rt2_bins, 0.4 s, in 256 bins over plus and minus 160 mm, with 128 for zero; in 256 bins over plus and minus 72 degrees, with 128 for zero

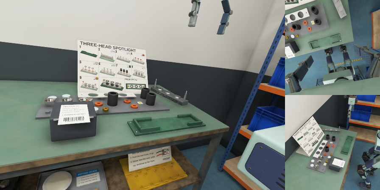R 432 -18 379, 0 0 -100, 0 -100 0, 138. Base. Camera 2 422 291, 84 -43 -33, -40 -90 15

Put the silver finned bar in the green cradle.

0 128 128 128 128 128 128 0 149 148 130
